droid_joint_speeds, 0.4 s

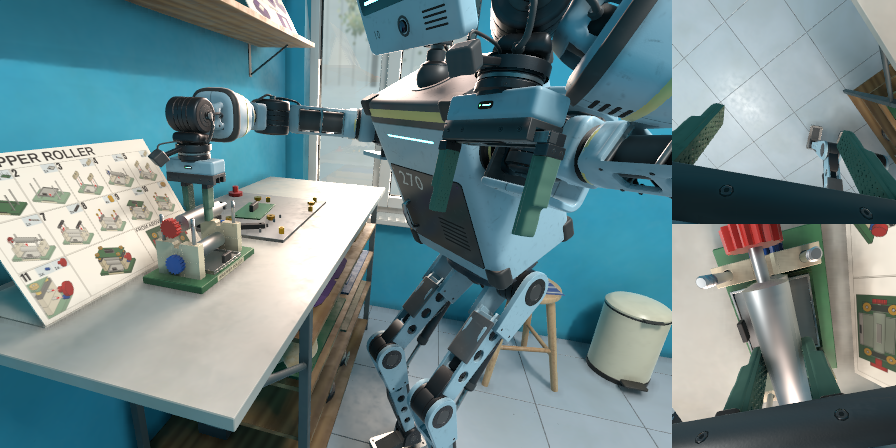R joints 122 21 -91 72 -87 92 -1, 607 -130 130, -1 0 -100, 78 -63 0, 33. L joints 137 85 -75 132 103 -109 48, 351 394 267, 19 8 -98, 1 -100 -8, 110. Torso joints 383. Base. Camera 643 670 370, -39 -86 -32, -91 40 4

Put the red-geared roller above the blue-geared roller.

[-0.10, 0.00, -0.04, 0.00, -0.06, -0.10, -0.01, 1.00, 0.00, 0.00, 0.00, 0.00, 0.00, 0.00, 0.00, 0.00, 0.000, 0.000, 0.000, 0.000]
